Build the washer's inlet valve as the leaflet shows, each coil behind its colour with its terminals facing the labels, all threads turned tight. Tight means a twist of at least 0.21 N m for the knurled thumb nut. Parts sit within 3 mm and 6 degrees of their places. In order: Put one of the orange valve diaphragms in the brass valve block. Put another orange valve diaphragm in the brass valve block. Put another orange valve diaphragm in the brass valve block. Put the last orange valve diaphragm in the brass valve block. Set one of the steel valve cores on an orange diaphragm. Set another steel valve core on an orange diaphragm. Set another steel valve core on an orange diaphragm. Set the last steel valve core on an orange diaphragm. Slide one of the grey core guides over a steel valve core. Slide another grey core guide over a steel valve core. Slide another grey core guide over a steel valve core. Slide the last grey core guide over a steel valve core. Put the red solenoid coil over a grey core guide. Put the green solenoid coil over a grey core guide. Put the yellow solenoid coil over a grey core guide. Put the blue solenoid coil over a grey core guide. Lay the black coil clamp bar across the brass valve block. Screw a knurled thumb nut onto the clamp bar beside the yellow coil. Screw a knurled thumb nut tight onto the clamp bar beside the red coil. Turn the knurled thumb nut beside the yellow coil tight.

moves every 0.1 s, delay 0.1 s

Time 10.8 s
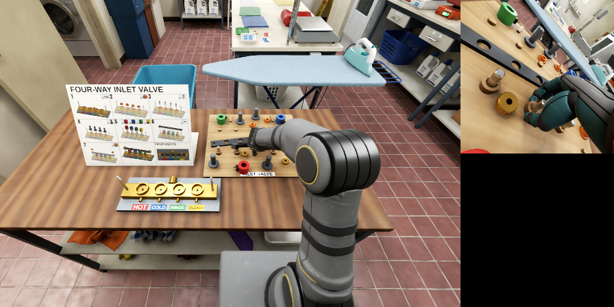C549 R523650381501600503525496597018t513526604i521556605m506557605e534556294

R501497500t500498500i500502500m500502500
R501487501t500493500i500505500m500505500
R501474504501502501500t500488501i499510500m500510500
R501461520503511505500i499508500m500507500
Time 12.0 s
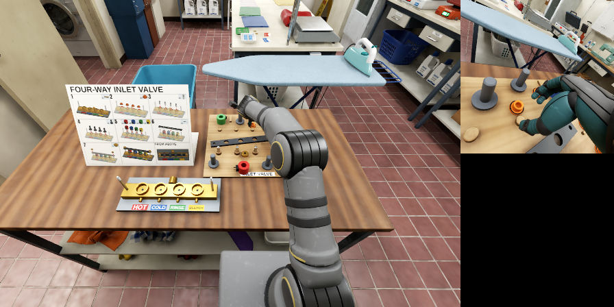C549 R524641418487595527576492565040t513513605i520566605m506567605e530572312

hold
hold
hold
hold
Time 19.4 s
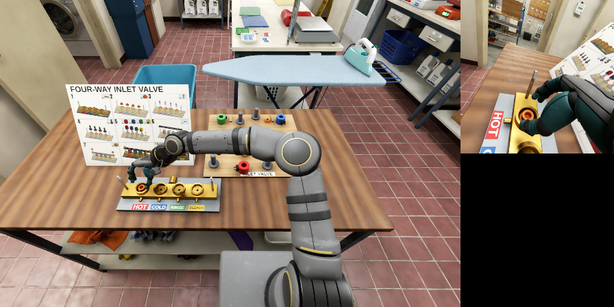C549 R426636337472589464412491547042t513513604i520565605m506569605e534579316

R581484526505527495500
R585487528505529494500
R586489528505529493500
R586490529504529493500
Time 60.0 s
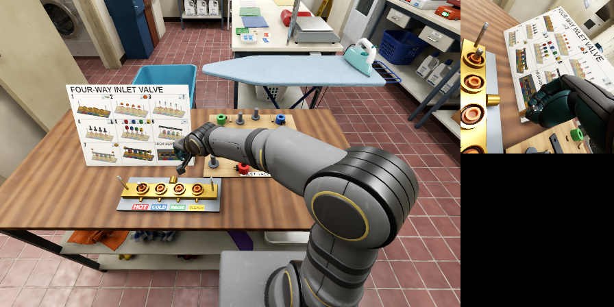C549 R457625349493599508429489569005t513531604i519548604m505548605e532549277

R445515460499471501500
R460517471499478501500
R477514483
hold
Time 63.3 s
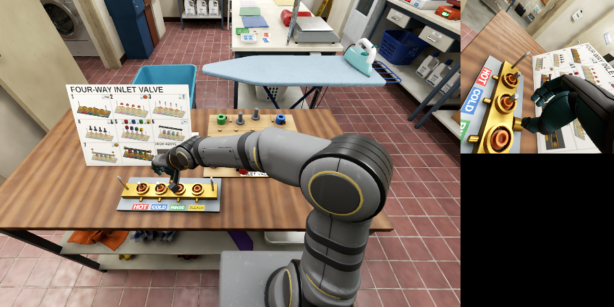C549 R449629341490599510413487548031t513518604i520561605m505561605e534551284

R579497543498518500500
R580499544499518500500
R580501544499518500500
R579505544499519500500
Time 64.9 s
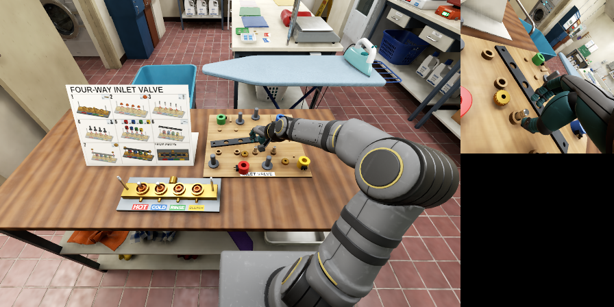C549 R523640382496599509457490590031t513517604i520561605m505561605e557557289

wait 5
R499505500500501501500t500505500i500497500m500496500
R499510499
R498514499i500497500m500496500
R499514499t500504500i500497500m501496500
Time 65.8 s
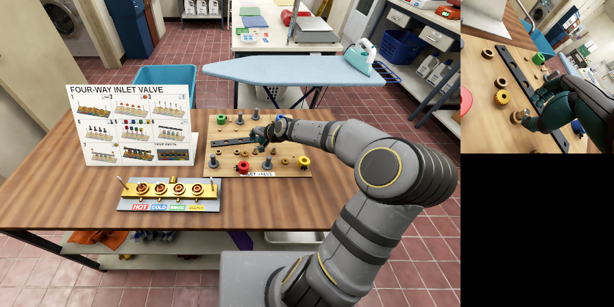C549 R523641382496599510457489590026t513520604i520559605m505559605e557557290

R500510500t500503500i500497500m501496500
R500506500t500503500i500497500m500496500
Rt500503500i500497500m500495500
Rt500503500i500497500m500495500
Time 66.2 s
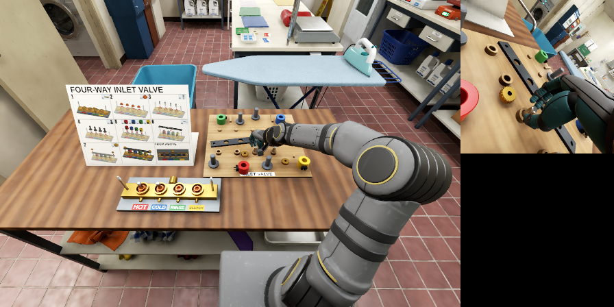C549 R523644382495599510458489590018t513524604i520556605m506554605e557558291

Rt500503500i500497500m500495500
Rt500503500i500497500
Rt500504500i500497500
R501498501i500497500
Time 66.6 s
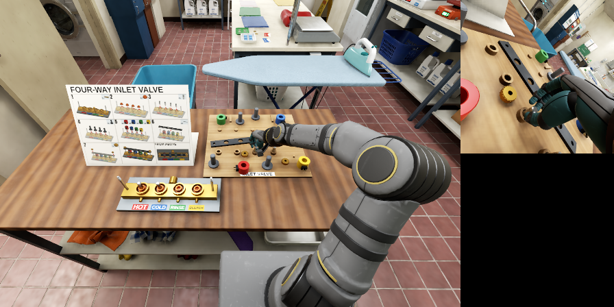C549 R523645382495599510458489590011t513527604i520553605m505549605e557559292

R500487500t499499500i500497500
R497476498500499500500t499500500
R481469487500492500500t500504499i500501500m500497499
R463469475500483500500t500507498i500500499m500497499e505493481
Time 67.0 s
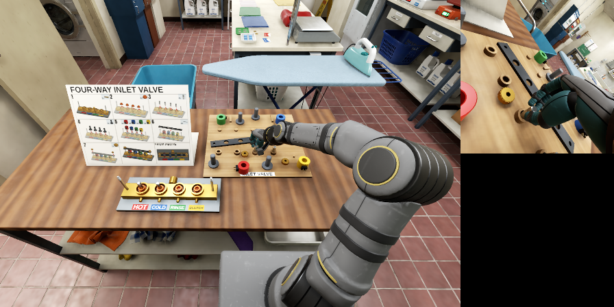C549 R523642382495599510458489590009t513528605i520549605m505549605e557558290

R446474463500475500500t501508498i500499500m500497499e508495483
R436479455500470500500t500500501i500499501m500501501
R430482452500468500500t500498501i500502501m500501501
R427485450500467501500t500502499i500499499m500499499
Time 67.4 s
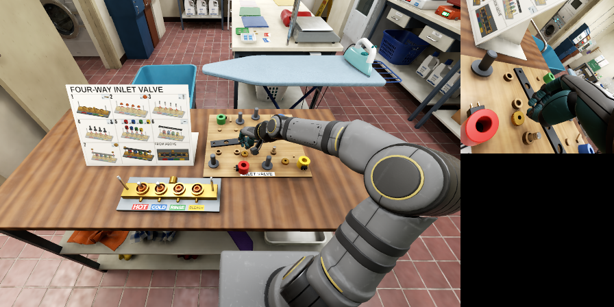C549 R509634373494599509440489579001t513534603i520549605m505546605e558555285

R426488450499467501500t500499500i500498500m500501500
R426490449499467501500
R426492449499467500500
R427494449500468500500
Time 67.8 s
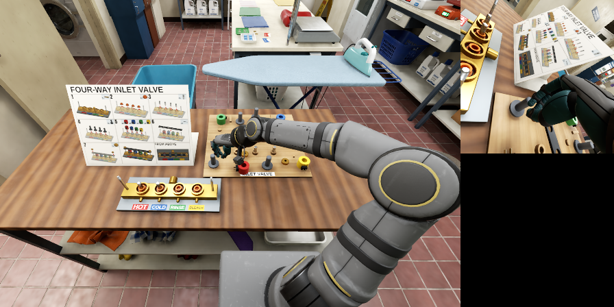C549 R487630358491599506417489555002t513533604i520548605m505547605e558556286

R428496450500468501500
R432498453500470501500
R445504462500476501500
R460509472500482500500
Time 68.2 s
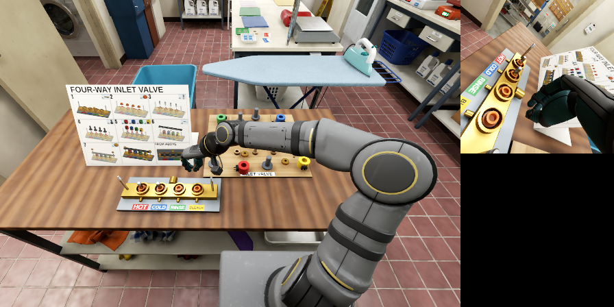C549 R464628342490599503403489524003t513532604i520548605m505548605e554558293

R477510483
hold
hold
hold
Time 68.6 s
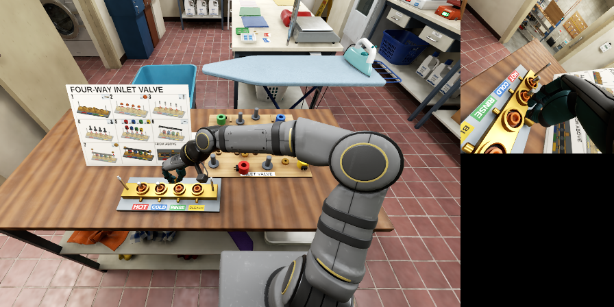C549 R454631335490599501401490509003t513532604i520548605m505548605e549560298

hold
hold
hold
hold
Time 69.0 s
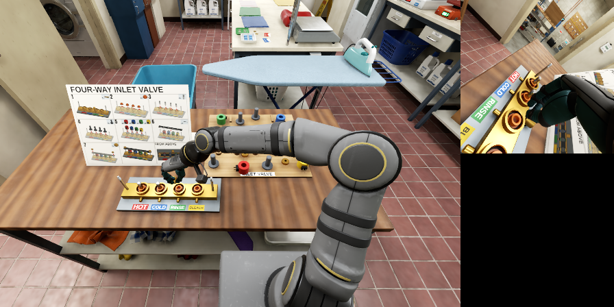C549 R454631335490599501401490508003t513532604i520548605m505548605e549561299

hold
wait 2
R502499501t500498500i500501500m500501500
R508494506500503500500t500493500i500507500m500507500
R517489512500507501500t500487500i500512500m500512500
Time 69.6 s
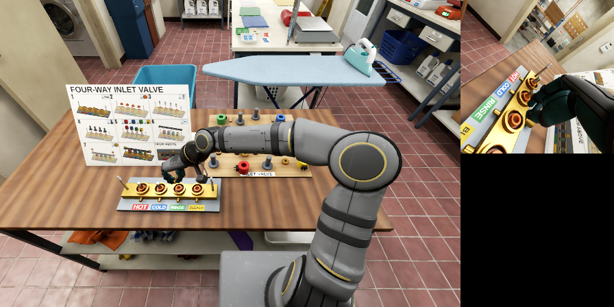C549 R454631335490599501401490509004t513531604i520548605m505548605e549561299

R533489523500514501500t500487500i500513500m500513500
R549494533499520500500
R561498541500526500500m500504500
R568502545499529500500
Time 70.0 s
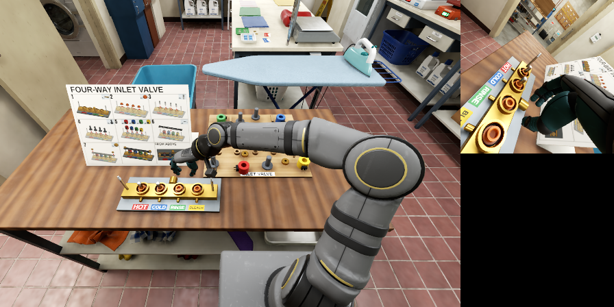C549 R464628342489599502403489523030t513518604i520561605m506561605e553559294

R570504547500530500500
R571506548500530500500
R571507548500530500500
R572509548500530499500
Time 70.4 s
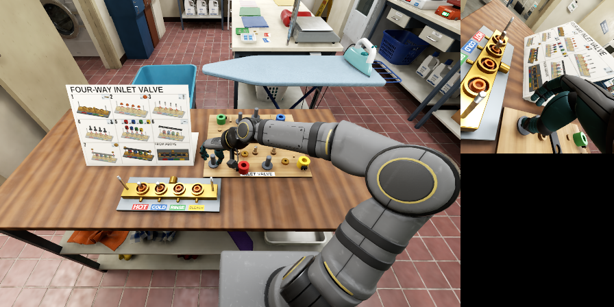C549 R485629356490599505415489551032t513517604i520562605m506562605e558557287

R571511548500531499500
R571512548500531499500
R568513546500530500500
R564515543500528500500
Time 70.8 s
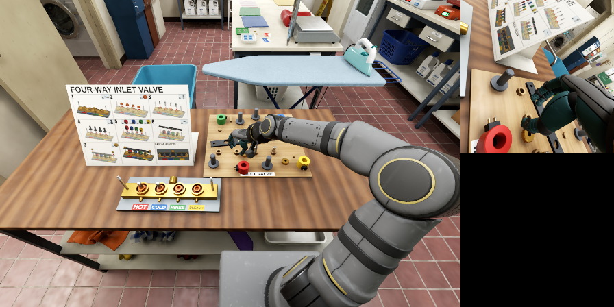C549 R506633371492599507436489576032t513517604i520562605m506562605e559556285

R551517534501522500500
R536519525501516499500
R520515514
R510509507
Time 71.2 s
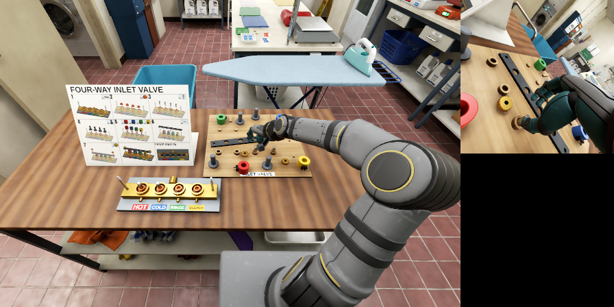C549 R522638381494599509455489589032t513517604i520562605m506562605e558557288

hold
R501501501500501500500
R500500500
hold
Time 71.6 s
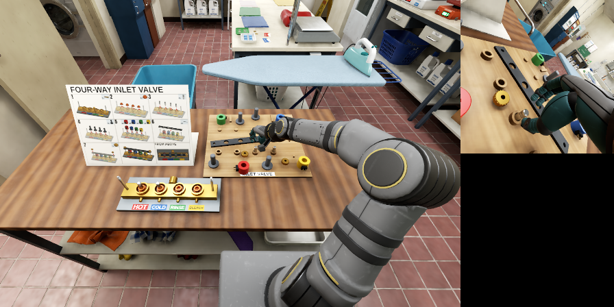C549 R523640382495599510457489590032t513517604i520562605m506562605e558558290

Rt500502500i500497500m500497500
R500505499t500504500i500495500m500495500
R500510499500500499500
R500515499t500501500i500499500m500499500
R500515499t500505499i500498499m500498499
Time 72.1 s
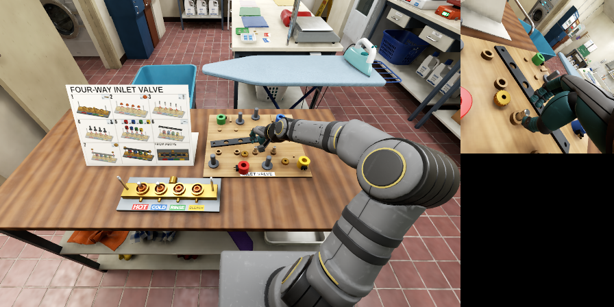C549 R523641382495599510457489590025t513520604i520558605m506558605e558558290

R500511500t500499500i500499500m499500500
R500506500t500502500i500497500m500498500
Rt500505499i500496499m500497499
Rt501509499i500495499m500495499
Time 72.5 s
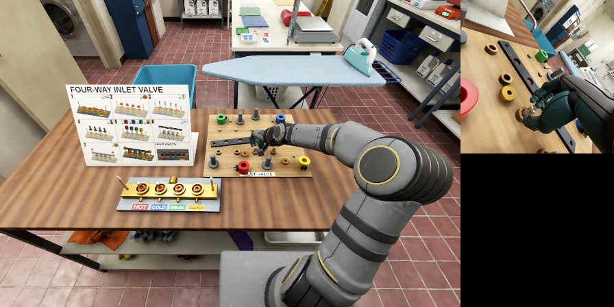C549 R523645382496599510457489590022t513521604i520556605m505557605e558559291

Rt500499500i500501500m500501500
Rt500497501i500503501
Rt499497501i500500501m500499501
Rt500502501i500497501m500496501
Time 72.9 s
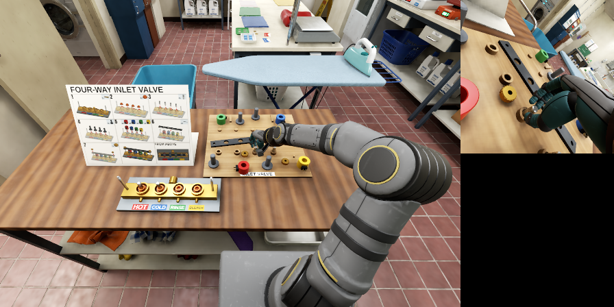C549 R523645382496599510457489590018t513524604i520555605m505555605e558559292

Ri500495500
Rt500504500i500494500m500495500
Rt500504500m500495500
Rt500504500
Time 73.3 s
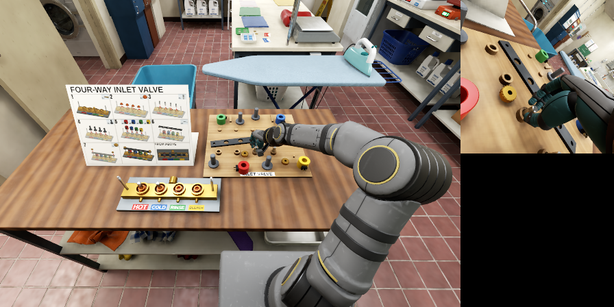C549 R523645382496599510457489590012t513526604i520551606m505551606e558559292

Rt500502500m500499500
Rt500503499i500497499m500498499
Rt500505498i500496499m500497498
Rt500503499i500497499
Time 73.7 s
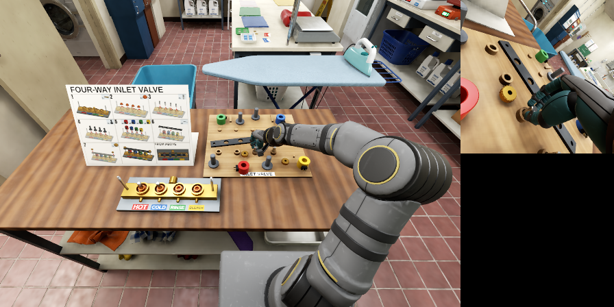C549 R523645382496599510457489590007t513528605i520548606m505549606e558559292

R500498500t500504498
R500487500t500505498
R497476498500499500500t500506498i499498499m500497499
R482469487500492500500
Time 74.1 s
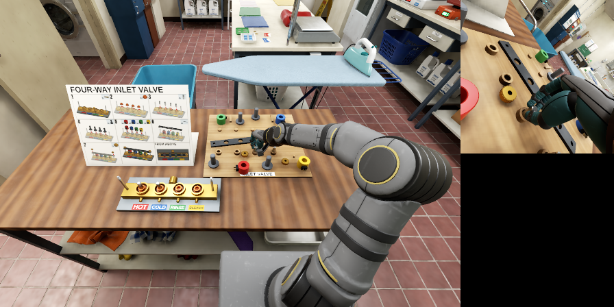C549 R523644382496599510457489590005t513529604i520546605m505548605e558559291

R464469475500484500500i499497499m500496498
R446474462500475500500t500506498
R435478455500471500500
R430483452499468500500t501508498
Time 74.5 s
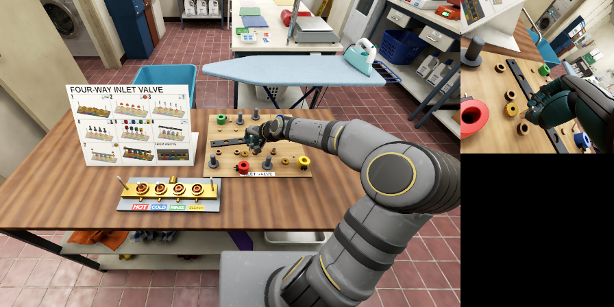C549 R515635376495599509447489584005t513529604i520546605m506548605e557556286

R427485450499468500500t501509498i499497499m499495498
R427488449499467501500
R426490449500467501500
R426492449500467501500i500496498
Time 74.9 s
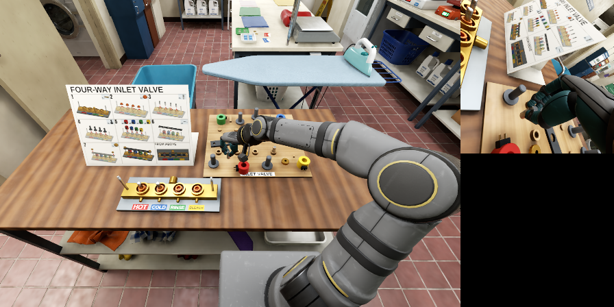C549 R493630362493600507422490562004t513530604i519546605m505548605e558555284

R426494449500467501500
R428496450500468500500
R432498453499470500500
R445504462499476500500
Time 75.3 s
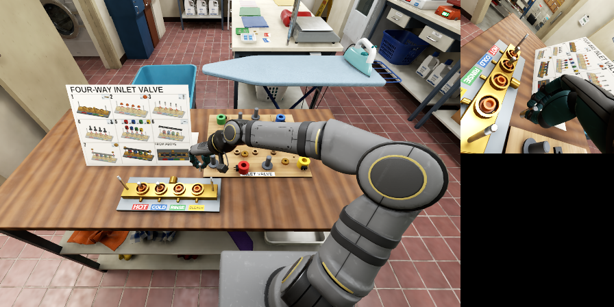C549 R470628346490599504406490532004t513530604i520545604m505548605e555557290

R460509472499482501500
R478510484
R489506492500495501500
hold
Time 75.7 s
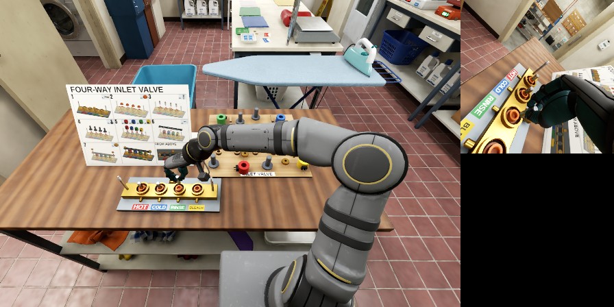C549 R455630336490599501401490510003t514530604i520545604m505548605e550560298

Rt500509497i499497500m500494498
R501500500
hold
hold
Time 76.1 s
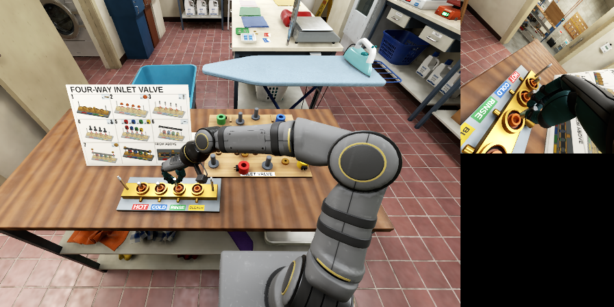C549 R454631335490599501401490508004t513530604i520546605m505548605e549560298

R502502501499500499500
R502505501498500499500t499507498m500495498
R502509501t499506498m500496498
R502511501498500499500t499505498i499498499
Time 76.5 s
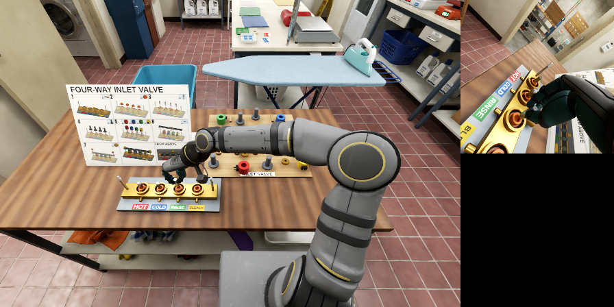C549 R454632335490600500401490508004t513530604i520545605m505548606e549561299

R501514501
R501515500t500505499
R501512500t500508498m500495498
R501507500t500510497i499497499m500494497
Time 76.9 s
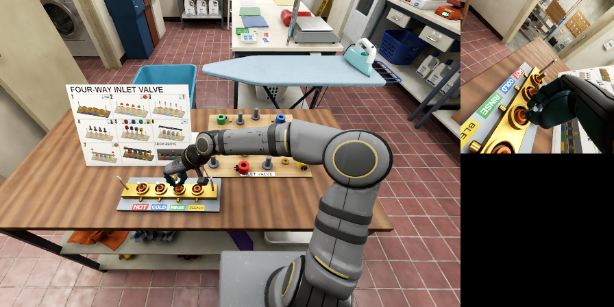C549 R454636335491600499401491509004t513529604i520545605m505547605e548562301

hold
Rt500509497m500495498
Rt500508498
Ri500497499
Rt500505498i500498499m500496498
Rt500502500i500499500m500499500
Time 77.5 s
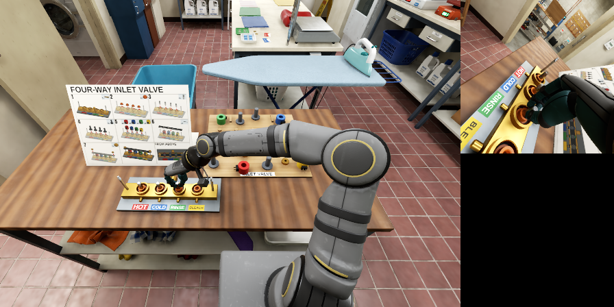C549 R454637335491600499401491509004t513530604i520545605m505548605e548563301

R501499501t500499500i499501500m500501500
Rt500499500i500502500m500501500
Rt500498500i500502500m500502500
Rt500498500i500503500m500502500
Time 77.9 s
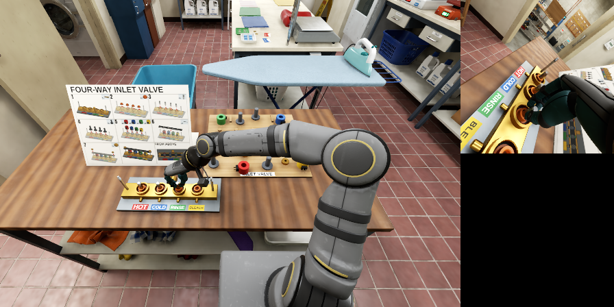C549 R455637335491600499401491509007t513528605i520547605m505549606e548563301

R501497500t500494500i500508500m500507500
R502487501t500489500i500513500m500512500
R507476504500502500500t500491500
R525472514500509500500
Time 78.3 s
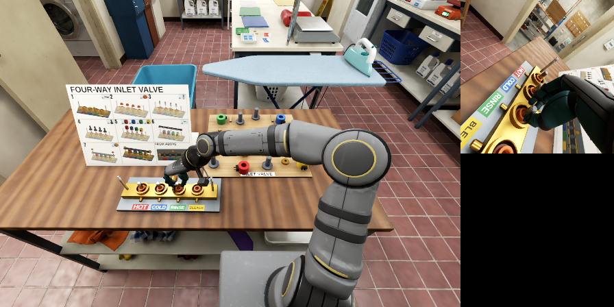C549 R455636335491600499401491509019t513523605i520554605m506555606e548562301

R546475524500516500500i500503500
R565483534501522500500
R575490539501525500500
R580495542501526500500
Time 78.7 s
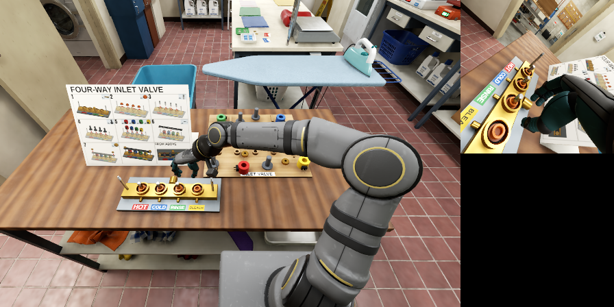C549 R465629341491600500403491521031t513518605i520561605m506562606e554558293

R581498543500527500500
R582500543500527500500
R582502543500527500500
R582504543501527500500
